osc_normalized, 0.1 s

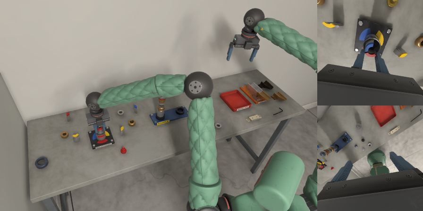R 696 30 457, 0 0 -100, 0 -100 0, 110. L 508 744 96, 0 0 -100, 39 -92 0, 31. Base. Camera -327 515 1078, 72 -6 -69, -3 -100 7

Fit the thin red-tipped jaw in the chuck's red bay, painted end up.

[0.000, 0.000, 0.000, 0.000, 0.000, 0.000, -1.00, -0.003, 0.001, -0.001, -0.003, 0.004, 0.000, 0.26, 0.000, 0.000, 0.000]
